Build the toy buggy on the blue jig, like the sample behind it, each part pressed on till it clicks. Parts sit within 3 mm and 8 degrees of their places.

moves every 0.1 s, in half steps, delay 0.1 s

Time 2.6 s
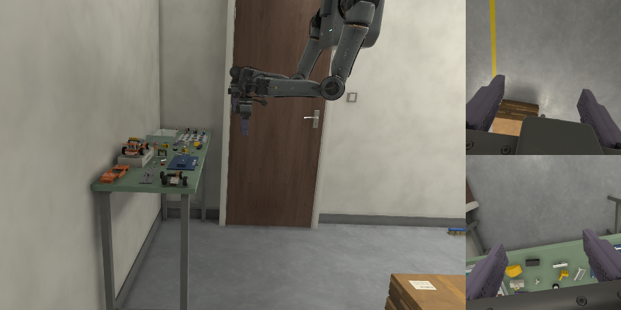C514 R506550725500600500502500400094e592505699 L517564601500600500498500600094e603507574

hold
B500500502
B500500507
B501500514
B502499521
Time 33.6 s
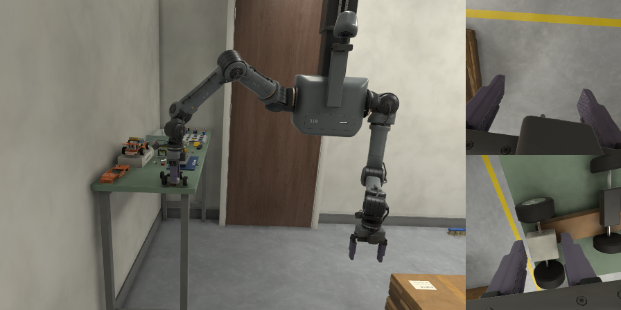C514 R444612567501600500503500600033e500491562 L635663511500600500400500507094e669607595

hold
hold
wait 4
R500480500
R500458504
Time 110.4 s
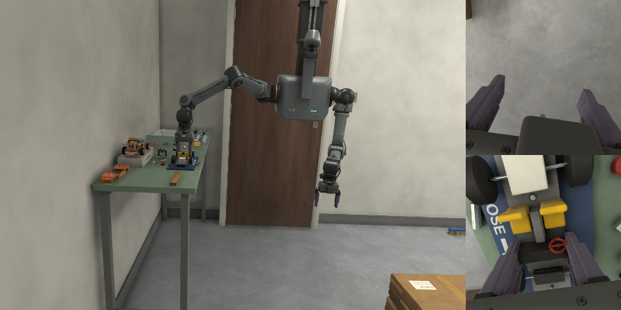C514 R439610661501600501400501497053e503502674 L633663634500600500400500505094e667607719

R504530508502502500500
R504530508
hold
hold
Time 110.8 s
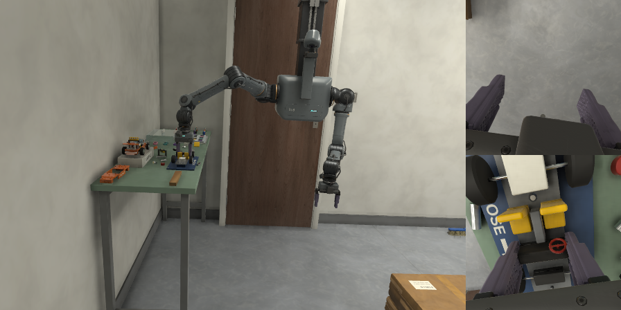C514 R439610661501600501400501497053e504502674 L633664634500600500400500505094e667607719

R502522506
R502512504500500500500
R500506502
R500502500500500500510
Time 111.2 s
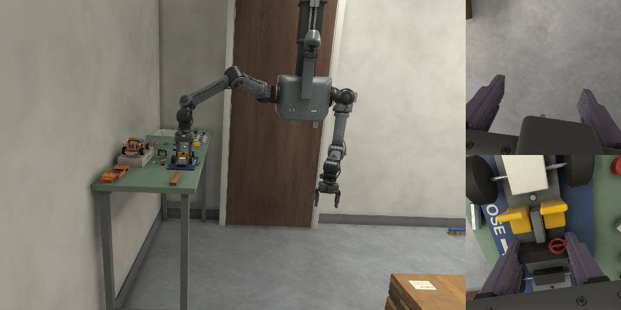C514 R439610661501600500400501497053e503502674 L633663634500600500400500505094e667607719

R500500500500500500505
hold
hold
hold
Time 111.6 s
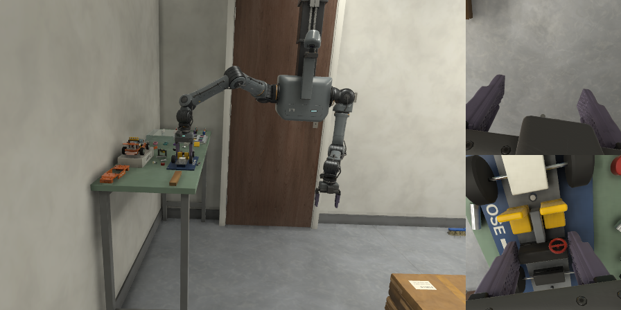C514 R439610661500600500400500497058e503502674 L633663634500600500400500505094e667607719

hold
R500496500
R500476500
R500452498
R500428498
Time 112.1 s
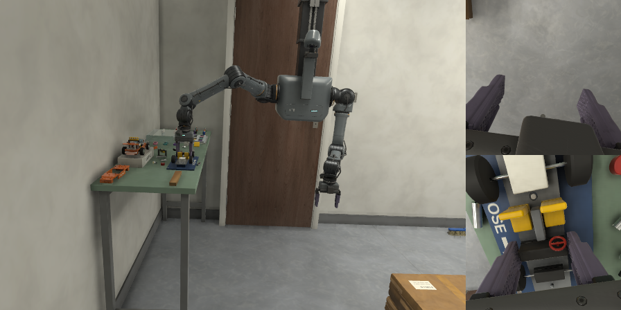C514 R439606661500600500400500497058e505498675 L633663634500600500400500505094e667607719

R500412500e515442515
R500400500e515436521
R498394500e517438525
R498394500
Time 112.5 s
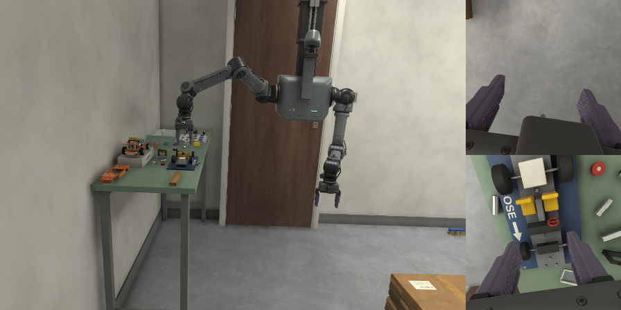C514 R439586661500600500400500497058e508485679 L633663634500600500400500505094e667607719

R500400500
R500410500
R500426500
R500458500
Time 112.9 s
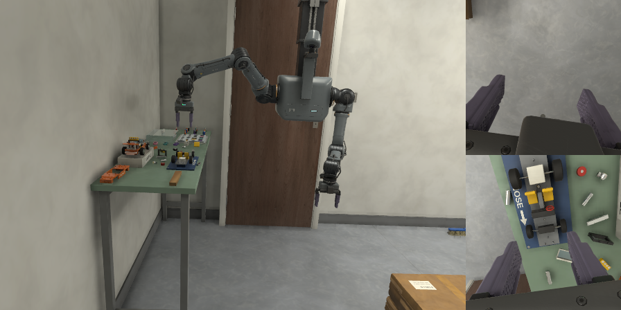C514 R439564661500600500400500497058e511475685 L633663634500600500400500505094e667607719

R500488500
hold
hold
hold
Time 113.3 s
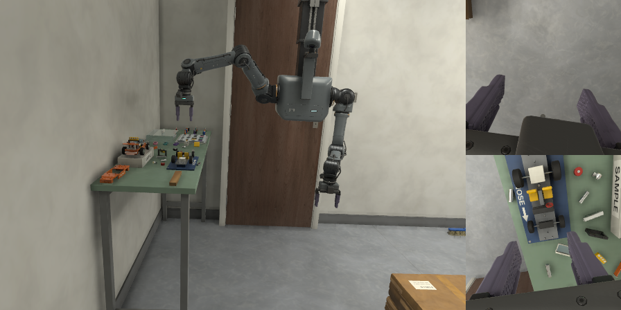C514 R439561661500600500400500497058e511474685 L633663634500600500400500505094e667607719

hold
B502500500
B509501500
B518501500
B528502501
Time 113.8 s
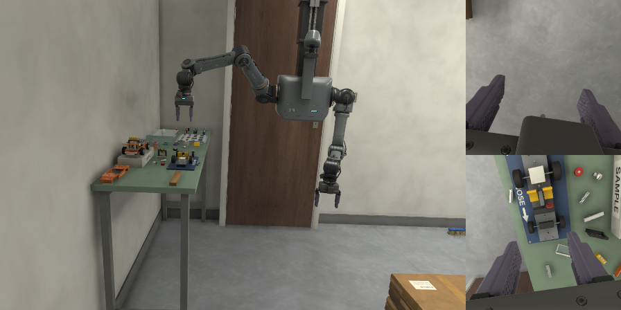C514 R439561659501600501400501497058e511474682 L633664633500600500400500505094e667607715

B536503501
B544504501
B551504501
B556504502
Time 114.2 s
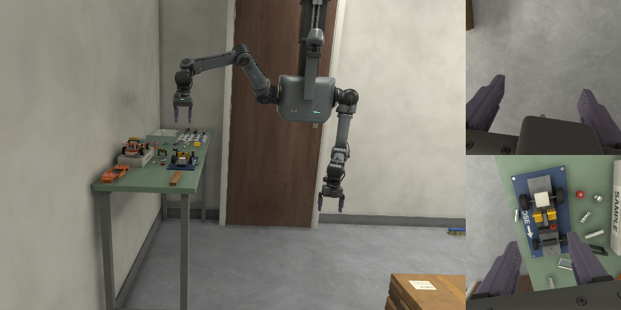C514 R440561641501600501400501497058e511474662 L634664615500600500400500505094e667607696

B561505502
B564505501
B566505501
B567505502
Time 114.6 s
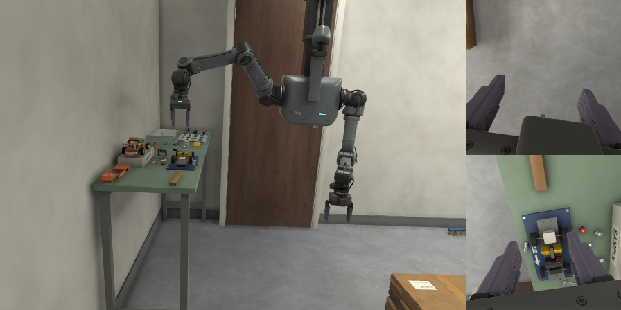C514 R441561612501600500400501497058e513474633 L636663587500600500400500505094e668607668

B566505502
B564505502
R500500502 B561505501
B557505501
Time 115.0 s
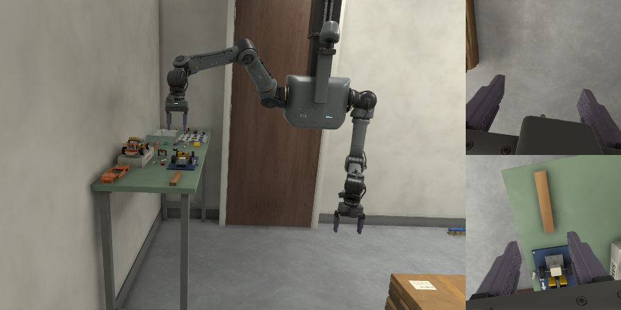C514 R443561581501600500400501496058e514474604 L637663557500600500400500504094e670607639

B551504501
B544503501
B537503501
B528502501
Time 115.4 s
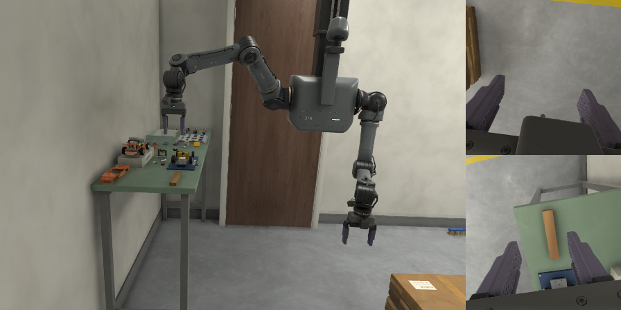C514 R444561559501600500400501496058e515474583 L638663535500600500400500504094e670607619

B519501501
B510501500
hold
hold
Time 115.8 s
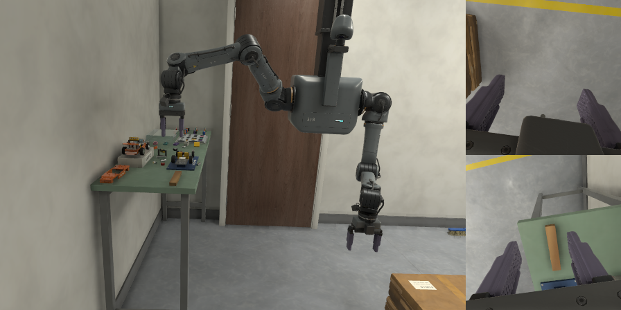C514 R444561551500600500400501496058e515474577 L639663528500600500400500504094e671607613

hold
hold
hold
R500504500 L500504500
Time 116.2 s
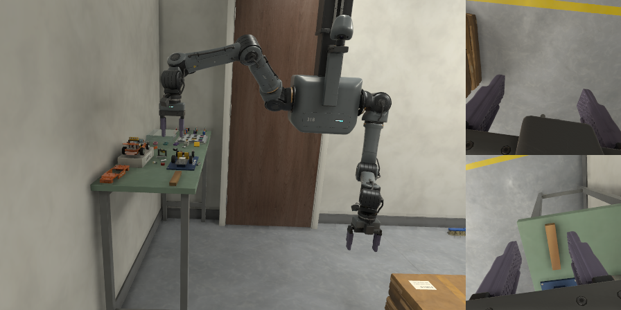C514 R444561552501600500400501496058e515474578 L639663529500600500400500504094e671607614

R500516500e500516500 L500516502e500516500
R500530500e500532500 L500530500e500532500
R500544502e500542500 L500542500e500540500
R500552500e500546496 L500552500e500540500
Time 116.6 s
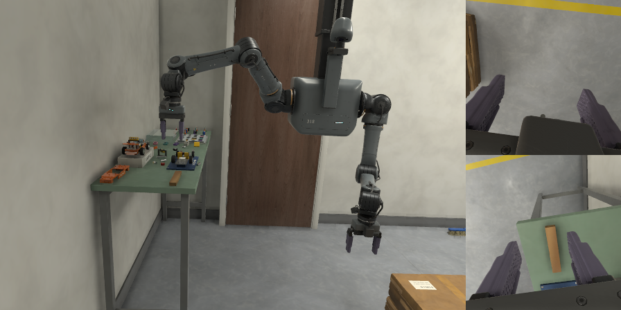C514 R444566552500600501400501496058e515480577 L639668529500600500400500504094e671613613

R500548500e500544498 L500548500e500540500
R500540500e500540500 L500540500e500540500
R500536500e500538500 L500536500e500540500
R500536500e500538500 L500538500e500540500
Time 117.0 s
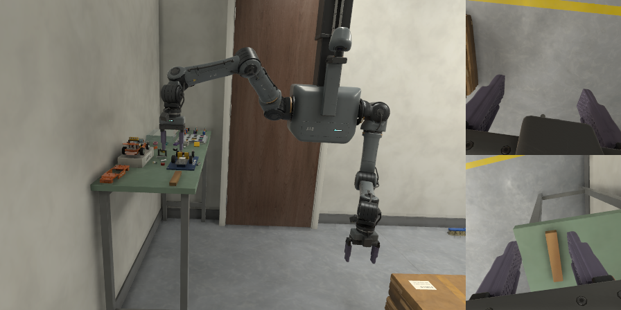C514 R444577552501600501400501496058e515490577 L639679529500600500400500504094e671622613

R500540500e500540500 L500540500e500540500
R500540500e500540500 L500538500e500540500
R500530500e500536504 L500530500e500540500
R500514500e500522506 L500516500e500528500
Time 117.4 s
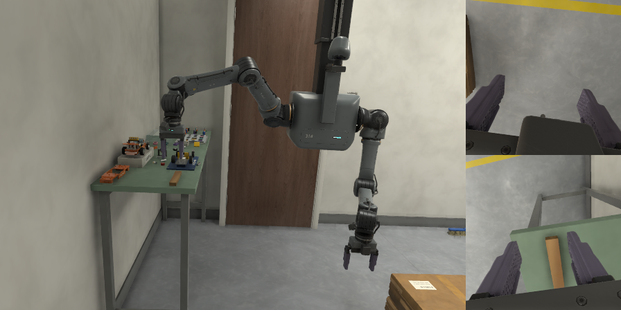C514 R444585552501600501400501496058e515498577 L639687529500600500400500504094e671631613

hold
hold
hold
hold
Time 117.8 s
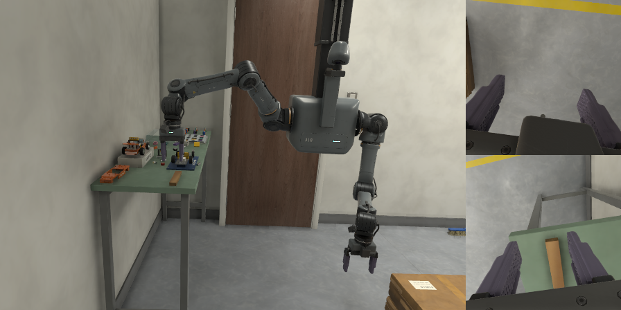C514 R444586552500600500400500496058e515499578 L639688529500600500400500504094e671632613

R481498515498500502500
R457496530494502504460
R436500543492502504460
R420506552490502506460
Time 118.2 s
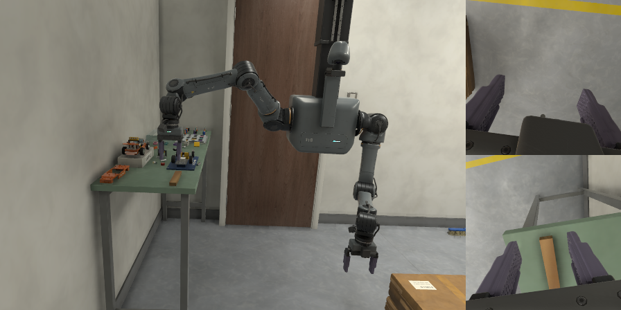C514 R438585556499600498400498496058e510500581 L639688529500600500400500504094e671632613

R409514560490502508500
R405518563488502509472
R405520565488502509500
R405518567488502509500
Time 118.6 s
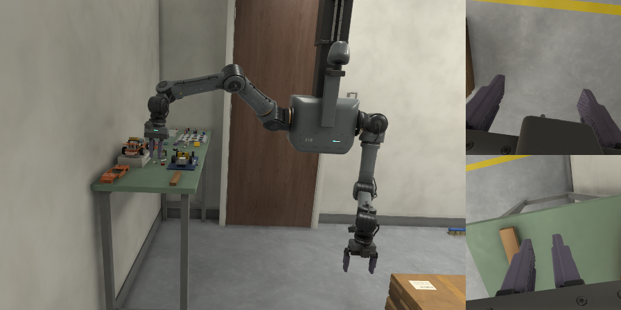C514 R418589570493599490400493498018e496505591 L639688529500600500400500504094e671632614

R405518565488502509500
R405520565488502509500
R409522562488502509500
R415524558488502507500
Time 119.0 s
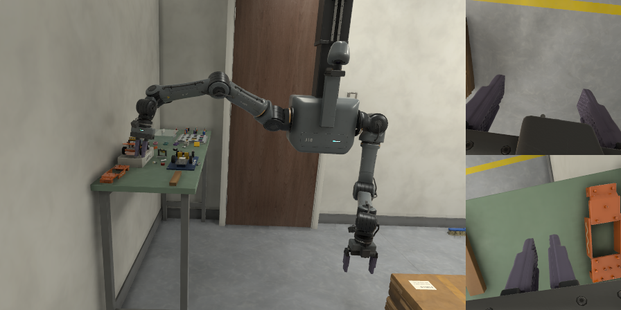C514 R397593585487597482401487500017e480516608 L639688529500600500400500504094e671632614

R424528548490502506500
R440532537492502506500
R461536518
R478536501498502502500
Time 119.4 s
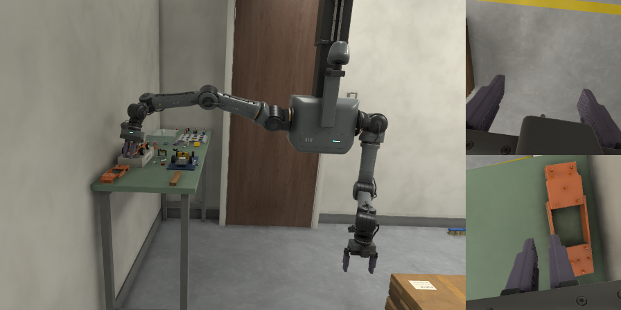C514 R382600595483595475401483503017e472531623 L639689529500600500400500504094e671632614

R490522496
hold
hold
hold
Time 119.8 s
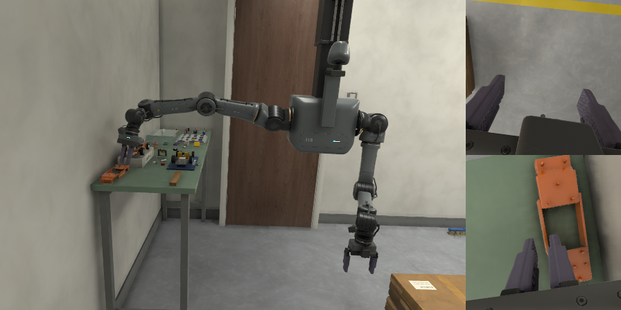C514 R380603594482595475402483503017e471534624 L639688529500600500400500504094e671632613

R498516496
R496532490
R493538488
R491536488
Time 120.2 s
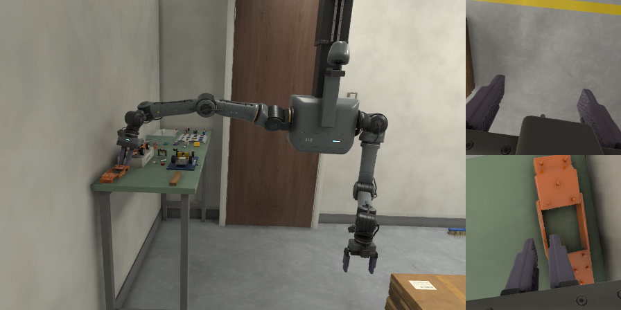C514 R380608593482595475402483503017e470538624 L639689529500600500400500504094e671632613

R494534492
R496526492
R496522494498500500500
R496516496
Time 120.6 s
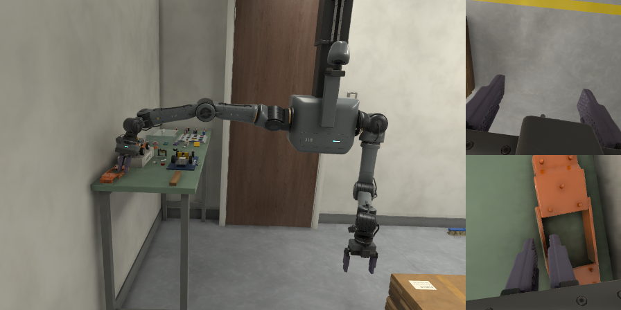C514 R378615591482595475402483503017e470542623 L639688529500600500400500504094e671632613

R498508498
hold
hold
R500500500500500500482
hold
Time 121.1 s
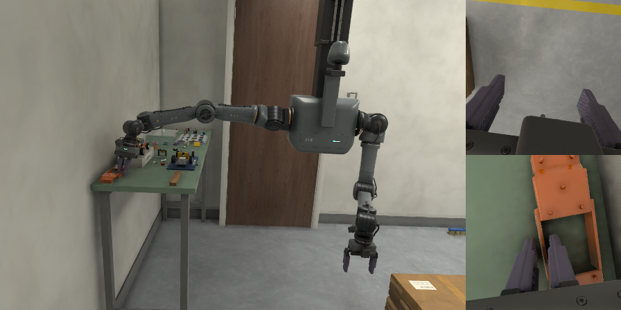C514 R378616591482595474402483504017e470543623 L639689529500600500400500504094e671632613

hold
hold
hold
hold
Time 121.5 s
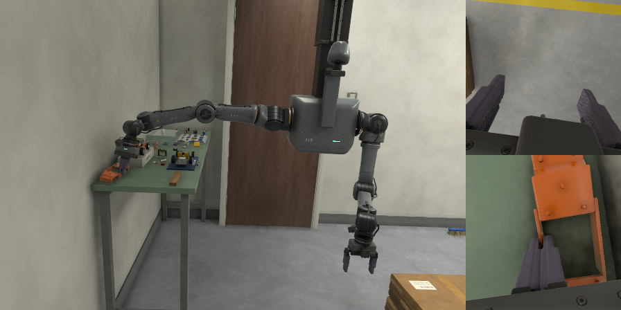C514 R378616591482595475402483504003e470543623 L639689529500600500400500504094e671632613

hold
hold
R500482500
R500462500
R506440498500502500500
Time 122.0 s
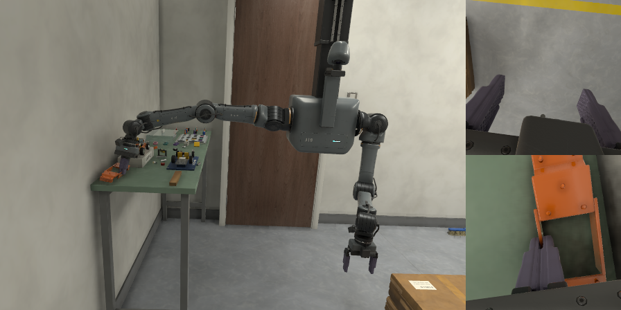C514 R378614591482595475402483504003e470542624 L639689529500600500400500504094e671632613

R518432495500506496500
R550450494498518490500
R584478496497532482500
R594494498497538480500
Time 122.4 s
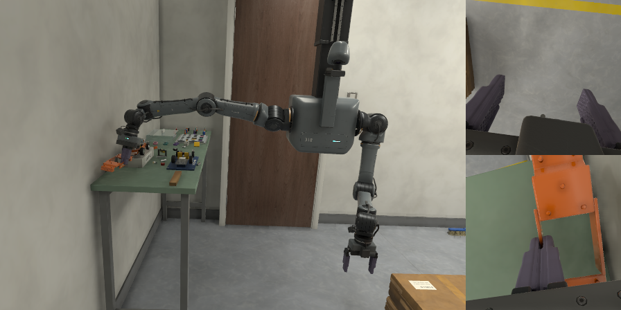C514 R386603590485596475402488514003e475525615 L638689529500600500400500504094e671632613

R588512496497536482500
R562532497497524488500
R534548498500512492500
R514548499
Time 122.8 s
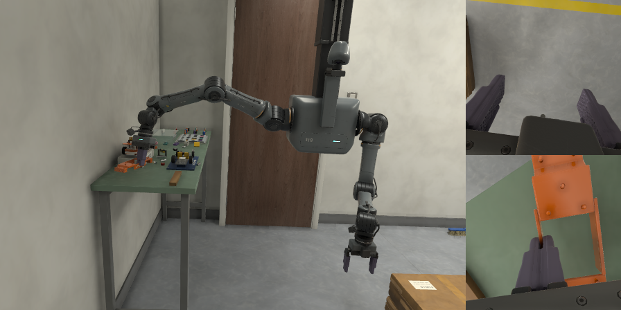C514 R402607589490596475407499536003e481517604 L639688529500600500400500504094e671632613

R502536500
R498520500
hold
hold
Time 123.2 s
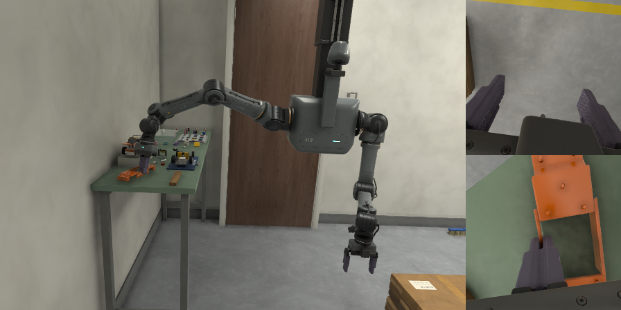C514 R403614589491597476407500537003e480520604 L639688529500600500400500504094e671632613

R500498500
hold
R500500500498502496500
R500500500498502492500
R500504500498500494500
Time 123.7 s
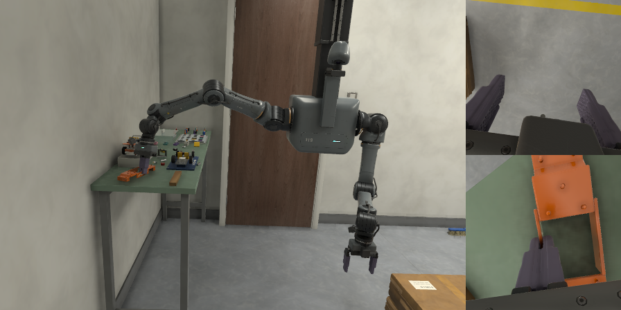C514 R403614589494597475407504538003e479520606 L639689529500600500400500504094e671632613

R498506498
R500506498
R500504500
R500502500
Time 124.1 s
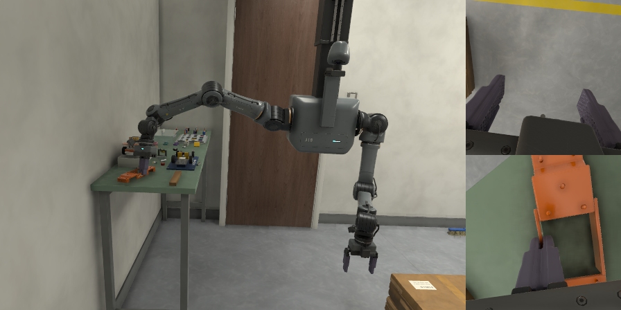C514 R403615589494596474407505537003e478522607 L639688529500600500400500504094e671632613

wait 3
R500500500500500500510
R500500500500500500509
hold
hold
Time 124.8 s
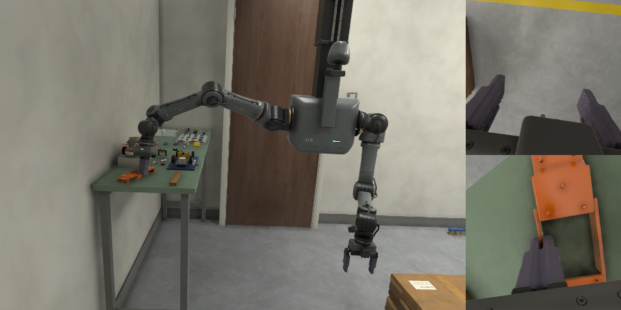C514 R403616589495596474407505537010e478522607 L639689529500600500400500504094e671632613

hold
hold
R500490504
R500468508
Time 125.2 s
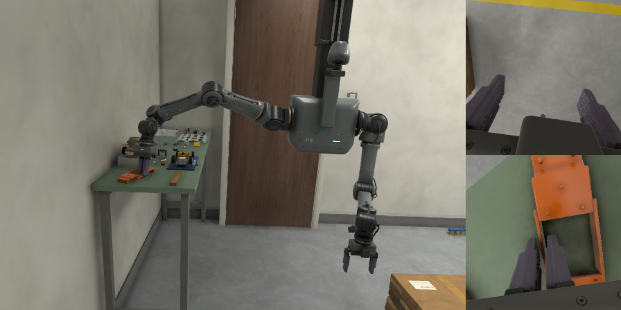C514 R403615589494596474407505537012e479521607 L639689529500600500400500504094e671632613

R494448510506500500500
R482438509516500497500
R472444505528498493540
R464462502534498492540
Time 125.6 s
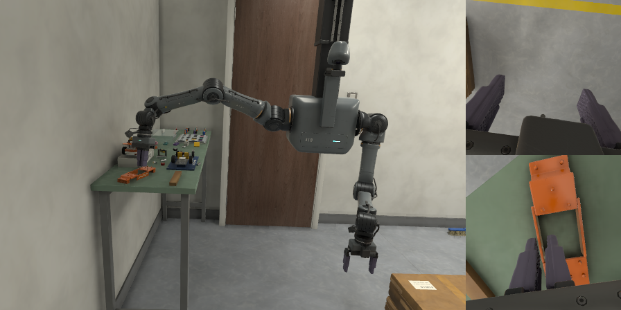C514 R400603591497599486407503537012e478520610 L639689529500600500400500504094e671632613

R468484502530500495540
R484514503516502497540
R496526502506500500540
R500518500502500500531
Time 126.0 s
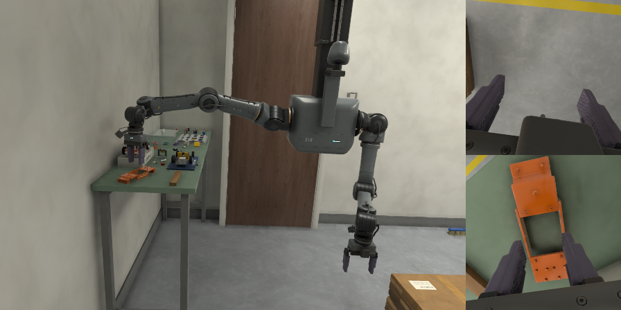C514 R395603591500600500407500537054e474529614 L639689529500600500400500504094e671632613

hold
hold
hold
hold
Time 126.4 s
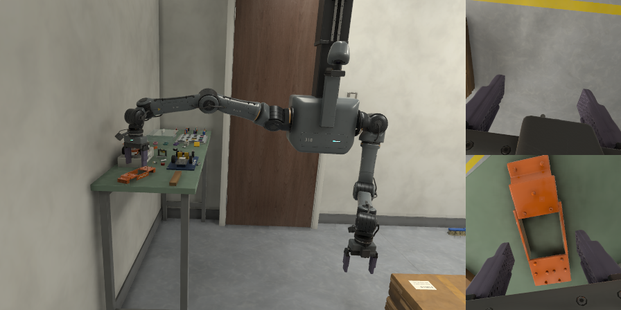C514 R395604591500600500407500538077e474530614 L639689529500600500400500504094e671632613

hold
R500516500
R500532500
R502540500
R502540498
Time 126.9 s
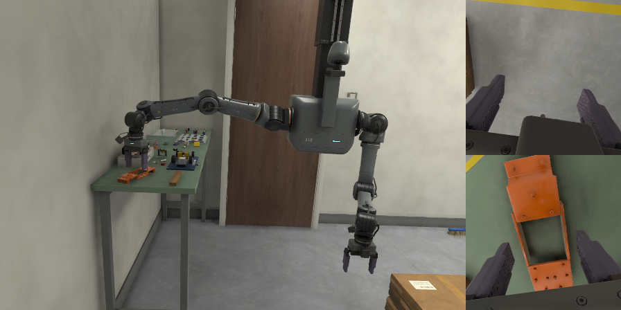C514 R395610591500600500407500538077e474532613 L639689529500600500400500504094e671632613

R500536498
R500528500
R500522500
R500518500
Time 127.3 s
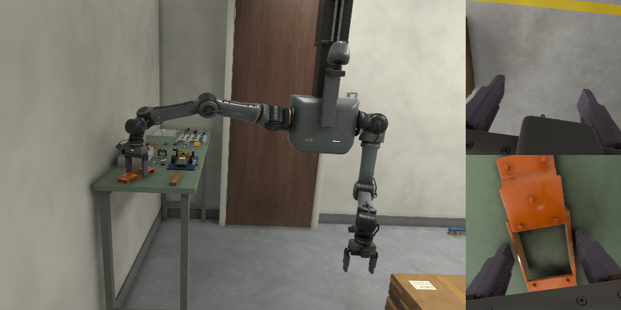C514 R396616591500600500407500538077e473535612 L639689529500600500400500504094e671632613

R500510500
hold
hold
R498500500500498500460
R500500500500498500460
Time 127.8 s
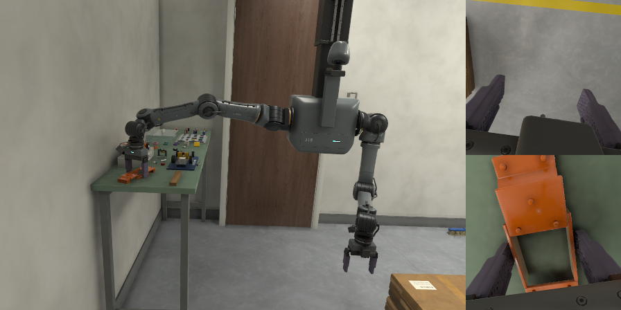C514 R395618591500600500407500538077e473536612 L639689529500600500400500504094e671632613

R500500502500500500460
hold
R500500500500500500460
R500500500500500500490
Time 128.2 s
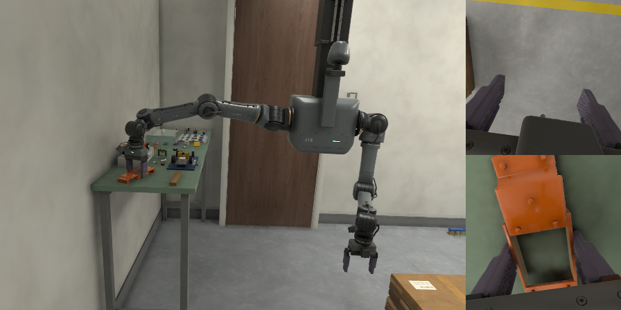C514 R395618591500600500407500537066e473536612 L639689529500600500400500504094e671632613

R500500500500500500490
R500500500500500500490
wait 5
R500478500
R502456500500502500500
R506436508500512502500
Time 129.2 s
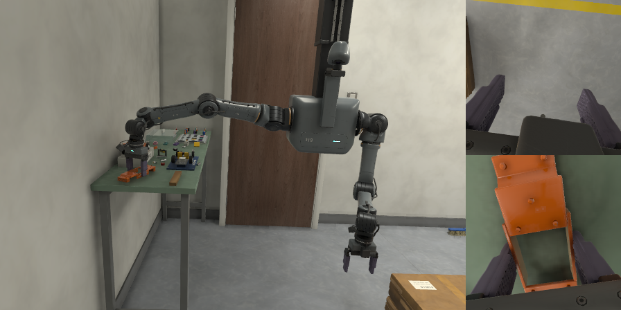C514 R396613591500600500407500538066e474533612 L639689529500600500400500504094e671632613

R513424521500526502500
R524428537500544502500
R534446550500560502500
R539460554500566502500
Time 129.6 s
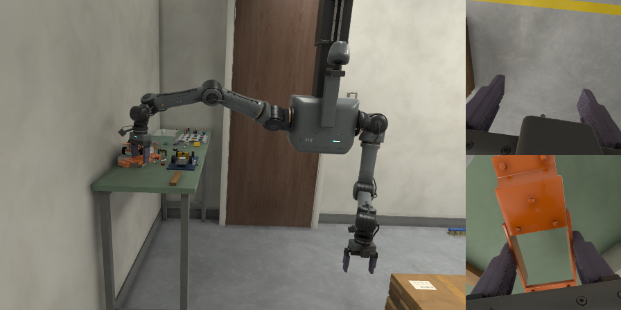C514 R401599598498600500424499565066e480515608 L639689529500600500400500504094e671632613

R537472554498566502500
R537480554498564502500
R537484556498564502500
R537484554498564502500
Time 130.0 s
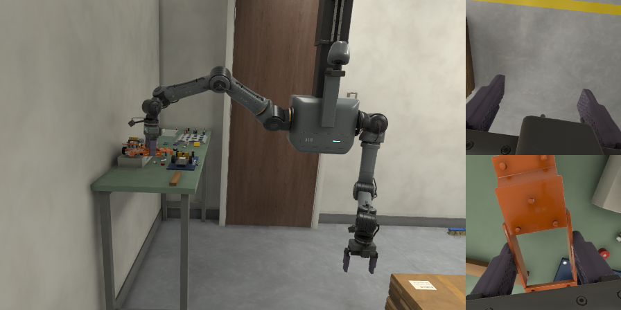C514 R409594611495600499466499594066e489502606 L639689529500600500400500504094e671632613

R537486554498564500500
R535486554498566500500
R535486554496566502500
R537486554496564502500
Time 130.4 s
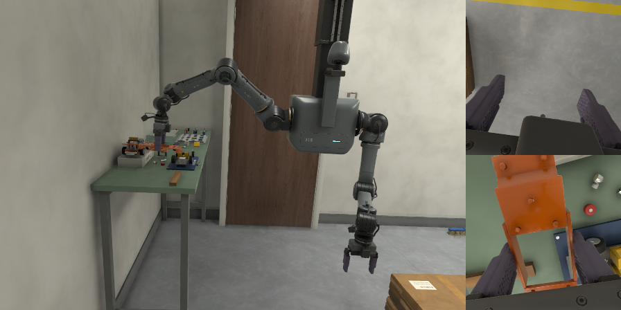C514 R417591623494600499517502599066e495493609 L639689529500600500400500504094e671632613

R537486554496564502500
R537486554496564502500e522480499
R537486554496564502500e515490487
R535486552494564502500e516490495
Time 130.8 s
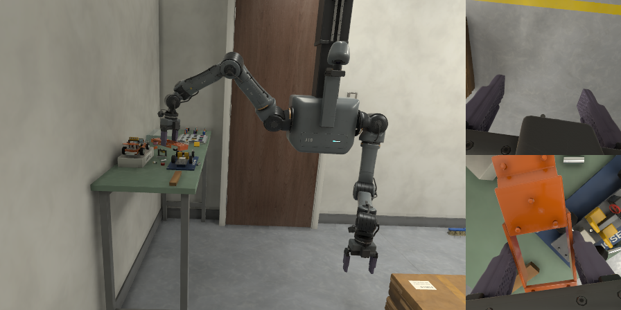C514 R426588635491600500562506578066e500488609 L639688529500600500400500504094e671632613

R535488554494564502500e512490499
R537494554494566500500e510492502
R537498554494564500500e504496500
R534508550494560502500e498502498
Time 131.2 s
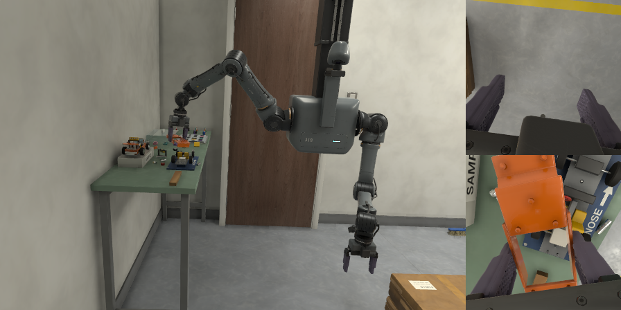C514 R434586647489599499592510538066e502487609 L639689529500600500400500504094e671632613

R530518547494556502500e494502504
R524532535494544500500e482516499
R517542525496530500500e474526495
R509544516500516500500
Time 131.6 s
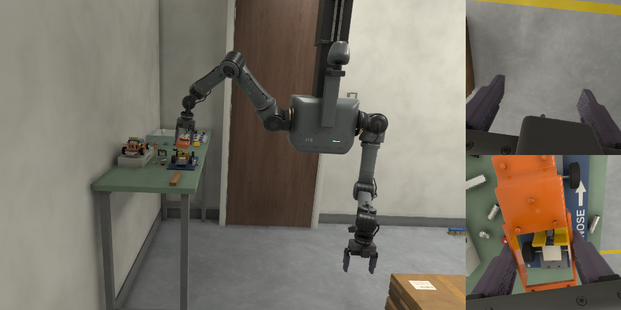C514 R440593655488599499599512504066e499490609 L639689529500600500400500504094e671632613

R502536504
R500520500
hold
hold
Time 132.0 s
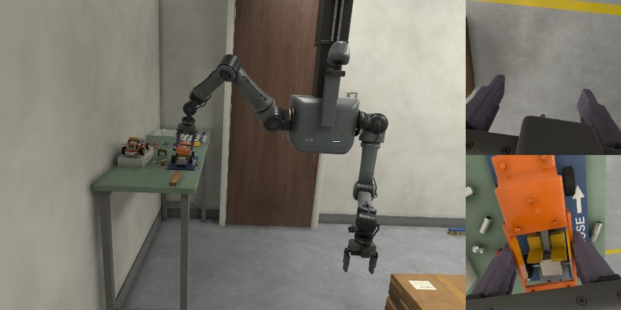C514 R440598656488599500599512502066e496492609 L639689529500600500400500504094e671632613

hold
R500506500498500502500
R498512500
R498510500
R496504500
